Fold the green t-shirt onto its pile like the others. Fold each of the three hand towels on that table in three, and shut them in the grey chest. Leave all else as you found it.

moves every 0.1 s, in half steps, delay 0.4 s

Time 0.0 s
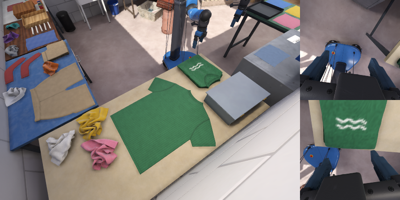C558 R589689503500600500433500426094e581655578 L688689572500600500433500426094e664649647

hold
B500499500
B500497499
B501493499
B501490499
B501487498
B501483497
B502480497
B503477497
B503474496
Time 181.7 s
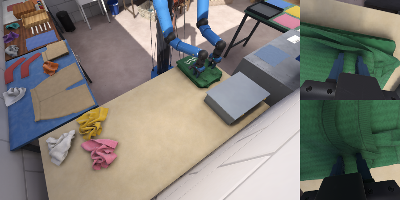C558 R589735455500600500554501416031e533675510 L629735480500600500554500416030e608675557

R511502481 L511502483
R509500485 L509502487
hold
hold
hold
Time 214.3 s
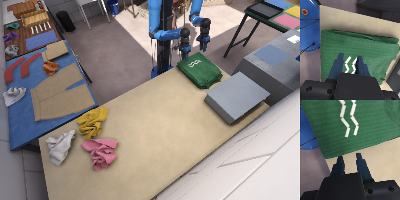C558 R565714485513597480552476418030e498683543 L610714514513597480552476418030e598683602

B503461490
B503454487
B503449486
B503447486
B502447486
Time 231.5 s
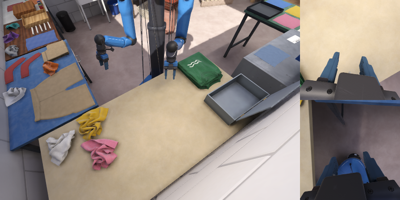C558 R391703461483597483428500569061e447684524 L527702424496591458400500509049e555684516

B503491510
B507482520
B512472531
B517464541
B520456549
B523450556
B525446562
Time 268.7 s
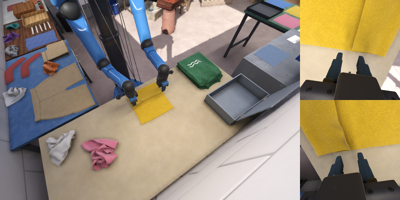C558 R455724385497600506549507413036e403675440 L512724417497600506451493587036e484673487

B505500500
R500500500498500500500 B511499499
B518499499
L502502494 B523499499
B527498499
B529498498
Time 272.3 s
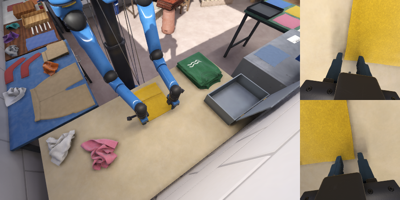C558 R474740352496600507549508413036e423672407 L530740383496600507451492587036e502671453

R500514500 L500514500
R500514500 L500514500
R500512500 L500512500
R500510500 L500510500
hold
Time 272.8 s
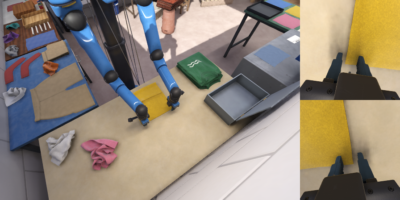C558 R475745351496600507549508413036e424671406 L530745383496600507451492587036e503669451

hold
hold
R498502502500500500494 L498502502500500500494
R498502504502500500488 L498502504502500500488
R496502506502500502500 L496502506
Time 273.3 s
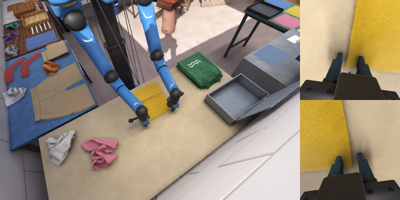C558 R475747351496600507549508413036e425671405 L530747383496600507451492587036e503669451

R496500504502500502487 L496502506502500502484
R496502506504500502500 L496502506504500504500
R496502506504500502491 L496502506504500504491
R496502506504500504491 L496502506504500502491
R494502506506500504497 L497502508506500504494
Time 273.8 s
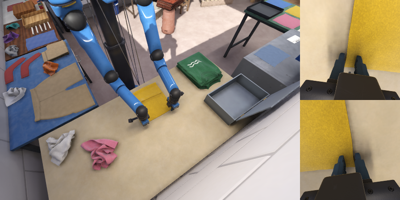C558 R474747352495600508549509413019e424671405 L530747384496600508451492587019e503669451

R494502506508500505500 L497502508508500505500
R495504508510500505500 L497504508510500505500
R496502506510500505500 L498504506510500505500
R498502502508500505500 L498502504508500503500
R498502502 L498502504506500502500
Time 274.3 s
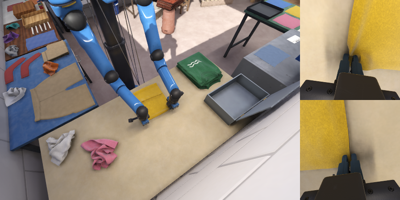C558 R473747354493599512549514414008e426670404 L529747385493599512451486586006e504668449

L498502504502500502490
L498502502
hold
hold
hold
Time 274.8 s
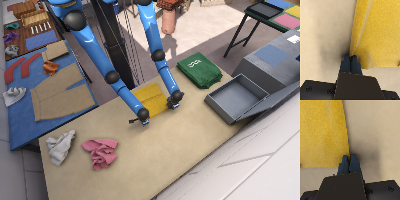C558 R473747354489598519548521415008e428668401 L528747386490598519452479585006e505665446

hold
hold
hold
R496490502498500500500 L498492502498500498500
R494476506496500498500 L496476506494500496500
R493462515492500495500 L493460515492500495500
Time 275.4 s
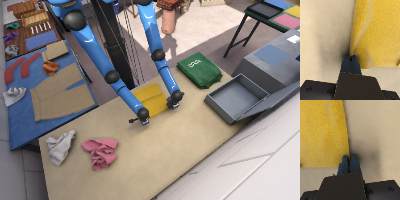C558 R473747355490598519548521415008e428668401 L528747386489598519452478585003e506665445

R488452521487500493495 L488448523489500493500
R484450525487500493500 L484446529487500493500
R484452529487500493500 L482448531487500493500
R484454531487500493500 L482452531487500493500
R482458531487500493500 L480454534487500493500
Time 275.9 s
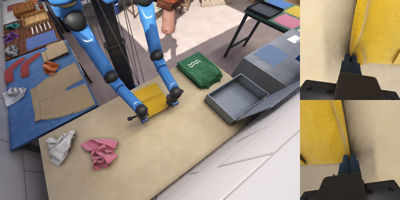C558 R471739357493599513549515414005e422674409 L527739389493599513451485586003e501672455

R480462534487500493500 L479458540487500493500
R479464540487500493500 L477462542487500493500
R475466544487500493500 L475466544489500493500
R473470544487500493500 L473468546489500493500
R475478544487500493500 L474476548487500493500
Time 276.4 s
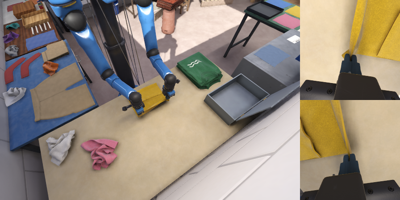C558 R467727366500600500549500413003e411680422 L521726398500600500451500587003e494680472

R475484544488500495500 L474484550487500493500
R473490546487500493500 L472488550487500493500
R472494548487500493500 L472492550487500493500
R472496548487500493500 L472496552487500493500
R474498548487500493500 L470500552487500493500
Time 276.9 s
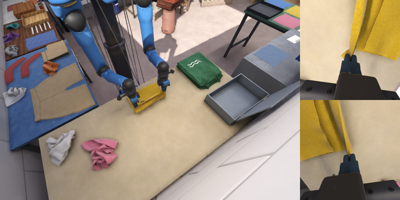C558 R460720378506599488549487414003e398683435 L514719411506599489451513586003e487683491

R474506548487500493500 L470506550487500493500
R473514546487500493500 L472514550485500493500
R473518544487500493500 L474520548487500493500
R475522544487500493500 L473524546487500493500
R477530542489500493500 L475532544490500495500
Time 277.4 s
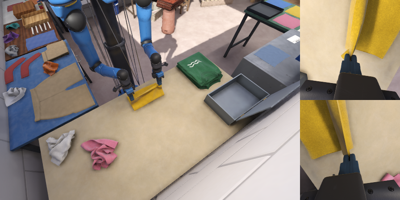C558 R453719390512597478547474416003e384683446 L507718424512597478453525584003e482683509

R477536540492500495500 L477538544492500495500
R479540536494500496500 L479542540494500496500
R482542531496500496500 L480546534494500498500
R484546527 L484550529
R486548523 L486552525
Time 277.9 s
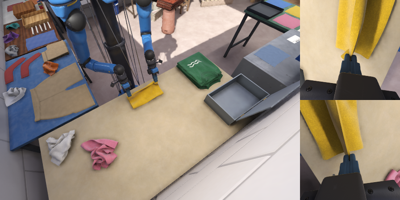C558 R445727403519592466545462420003e360677452 L499726438519592467455538581003e482674537

R489542517 L489544519
R493532511 L493532513
R496516506 L497518508
R498506502
hold
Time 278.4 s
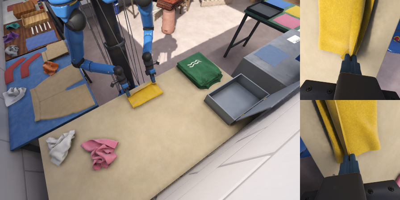C558 R441739410520591465545459420003e353673449 L494739445520591464455541579003e487670545

hold
hold
hold
R496498504 L502500498
R495498508500500502511 L502500496502500500511
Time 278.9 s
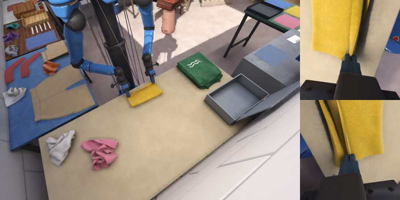C558 R441741411520591465545459420003e352673448 L494741446519591465455540580003e488670545

R494500506506500504500 L502500498506500502500
R496502504511500507521 L500500502510500505521
R496500504513500509500 L498500506513500507500
R496498506515500507500 L496498506515500507500
R497498508512500505500 L494498506513500507500
R497496508510500505500 L494496506511500507500
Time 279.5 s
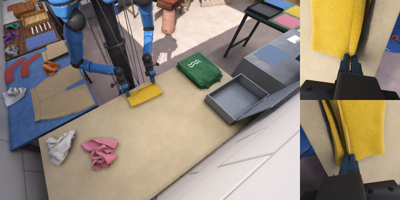C558 R440741412517593469546464419010e353674449 L494741446518593469454536581022e486671543

R497492510510498505500 L495492508510500505500
R495486510510500505503 L493486511510500505500
R495478508508500505500 L495478510508500505503
R496470506508500505505 L498470506508500505505
R498466504508500505500 L498464502508500505500
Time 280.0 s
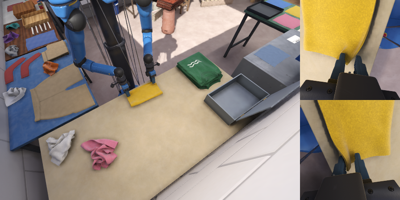C558 R439740415512597480548476416024e356675452 L493740448512597480452524585024e483673539

R498464502506500506500 L498464502506500504500
R498468502506500504500 L498470502506500502500
R500476502 L500478502504500502500
R500488500502500502500 L500488500502500502500
L500496500
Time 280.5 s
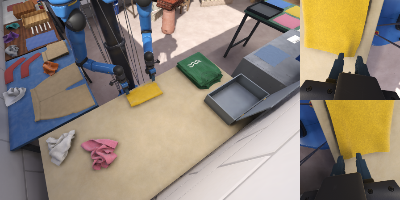C558 R438732416507599487549485414029e359676453 L492732450507599487451515586029e481674537

hold
hold
R496496494500508500500 L502500498500494502500
R493494488500514498503 L504500496500488504503
R491492483500522496500 L506502494500480504500
R486488477500530496500 L505502492500474506500
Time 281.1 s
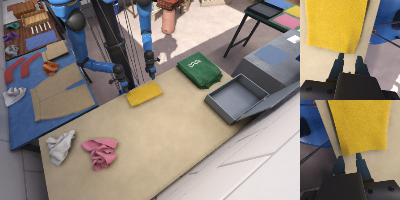C558 R438729416506599489549488414029e360676453 L492729450506599489451513586029e481675536

R484488475500532496500 L507502489501474508500
R486488475500532494500 L507500489501474508500
R486486475502532494500 L507500491500474506500
R486486475502532496500 L507502491498474506500
R486488475500532496500 L507502491498472506500
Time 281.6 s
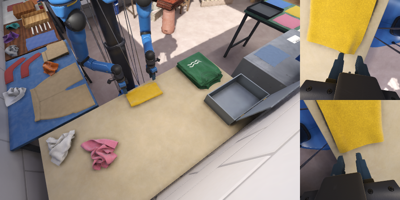C558 R436727413507599488534487407029e361676456 L493729449504599490439510579032e479676534

R486488475500532496500 L507502489500472506504
R484488477500532496503 L507500489501474508500
R484488475500532496500 L507500489501474508505
R484488475500530496500 L507502491500474506500
R486486475500530496500 L507502491500474506506
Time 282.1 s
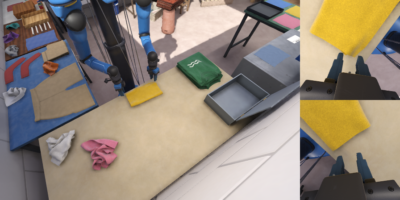C558 R431723405508599487500487401032e365676463 L495730446500600490419506558032e477678529

R486486475500532496500 L507502489499474508500
R484488475500532494500 L507502489499472508507
R484488475502532494500 L509500489500472506500
R484488475502532496500 L507500489500474506500
R486488475500532496500 L507502489500474506500
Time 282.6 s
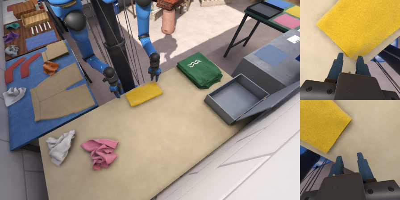C558 R427720399508599485473487404035e369676465 L497730443496599490408500538032e476679525

R486488475500532496503 L507502491500474506500
R484488477500532496500 L507500491499474508500
R484486477500532496500 L507500489499474508503
R484486475502530496500 L509502489500474506500
R486488475502530496500 L507502489500474506504
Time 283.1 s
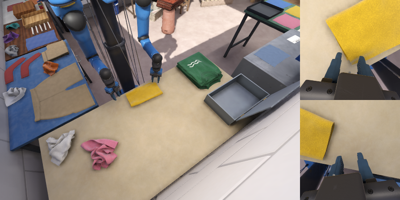C558 R423717392508598483442490419035e376678466 L500731440492599488401493511039e475680521

R486490475500532496500 L507500489501472508500
R484488475500532496500 L507500489501472508505
R484486475500532496500 L509502489498474506500
R484486475500532496503 L509502489498474506500
R484488477502532496500 L507500489500474506500
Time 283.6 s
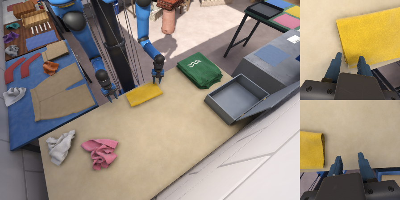C558 R419714386507598482422494437038e381679465 L501731438489598485402487488039e475680519

R486490477502530494500 L507500489500474506500
R489490481500524496500 L505502492500478506500
R491492487500518498500 L506500496498486504500
R495496492 L502500498498494502500
R498498498500502500500 L500500500500498500500
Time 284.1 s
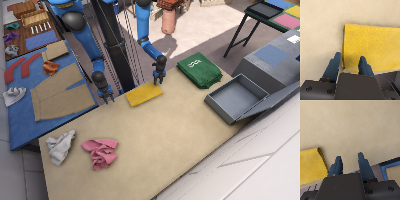C558 R414710378505598480406498467040e386681459 L504732434486597482410480461044e475681515

hold
hold
L498532498502502498500
L498560498504504494500
L498548498
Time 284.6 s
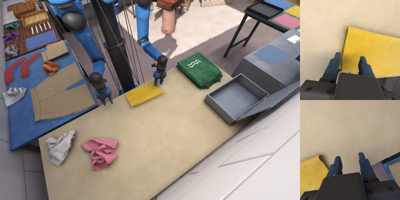C558 R413709376505598480403500478041e388682458 L505732433486597480415478453044e475681515

L500520500
L500512500
L500514500
L500516500
L500516500
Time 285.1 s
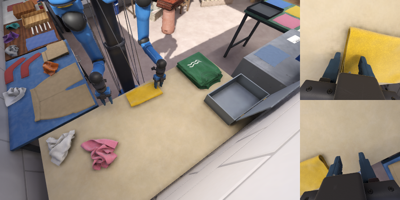C558 R413709376505598480403500478041e388682458 L504741433488598482413481454044e475681515

L500512500
R500500500 L500508500
hold
hold
hold
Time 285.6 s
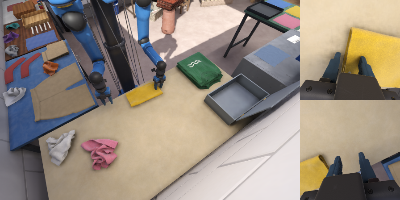C558 R413709376505598480403500478041e388682458 L504745433488598482413481454044e476681515

L498500500500500500494
L496500498500500502486
L494500496498500506500
L494500496495500508483
L494500496495500508500
L492500497495500510490
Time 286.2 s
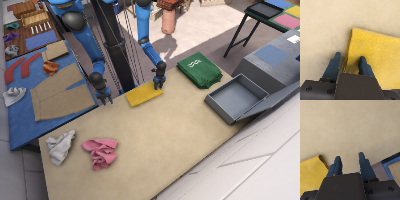C558 R413709376505598480403500478041e388682458 L504746433488598482413481454044e476681515

L492500497493500515500
L492502497491500517492
L492502497488500523500
L494500496486500527500
L496500496491500517500
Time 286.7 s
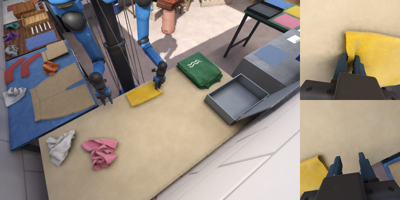C558 R413709376505598480403500478041e388682458 L502745432479595477416471455016e474681514

L498500498496500506495
hold
hold
hold
hold
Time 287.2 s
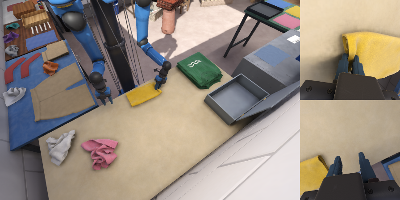C558 R413709376505598480403500477041e388682458 L501745431463588469422452459013e473682511

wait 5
L498492500502500496500
L498482498504500494500
L496472496505500492500
L494464494505500490500
L494460494505500488500
L493458492505500490500
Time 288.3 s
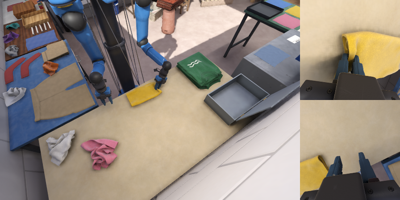C558 R413709376505598480403500478041e388682458 L500744431464588469422454458013e473682512

L491460489505500490500
L491462487507500489500
L489462485507500489500
L489464485505500490500
L491470487503500492500
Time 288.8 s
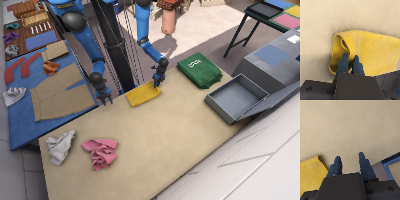C558 R413709376505598480403500478041e388682458 L499734429474593474418464456013e475681514

L493478490504500494500
L498490494
L500496498
hold
L500500500
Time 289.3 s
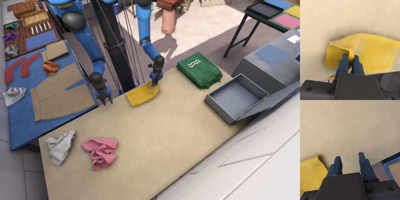C558 R413709376505598480403500478041e388682458 L496725426482596479415474454013e479682512

L500502500
L506508500500502502500
L512518497498502504500
L518528495499500508500
L520536496499500510500
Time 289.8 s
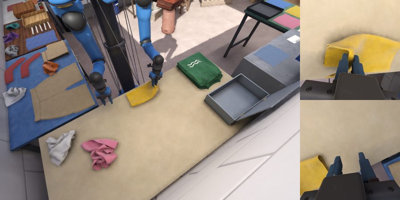C558 R413709376505598480403500478041e388682458 L496724425484596480414476454013e480682511

L520542500497500510500
L517542507497500510500
L513542509497502512500
L509540511497502510500
L507534512499500508500
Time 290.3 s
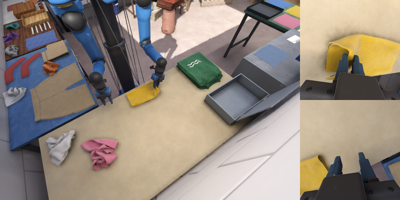C558 R413709376505598480403500478041e388682458 L499730424478595479416470455013e479683509

L503524510500500506511
L502512506502500498500
L504504502505500490525
L506502504507500485500
L510500505507500485500
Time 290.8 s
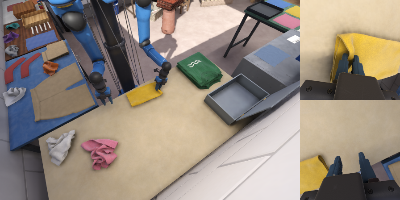C558 R413709376505598480403500478041e388682458 L503742427467592477419460457013e478683507

L511500507507500485500
L510498505507500487500
L513494507511502491500
L515488509513502491500
L512478505511502491500
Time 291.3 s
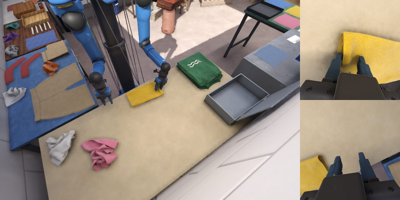C558 R413709376505598480403500478041e388682458 L505743428477595481416471455038e478683508

L508468501511500491500
L504460498509500491500
L502454496505500492500
L500458496504500494500
L498468498504500496500
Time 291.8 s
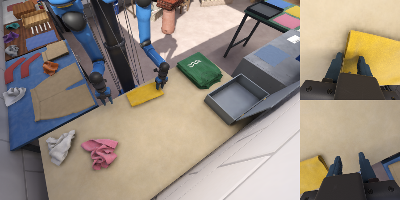C558 R413709376505598480403500478041e388682458 L508739430486599491413483454038e480683506

L498482498
hold
L500500500500500500500
hold
L500500500500502500500
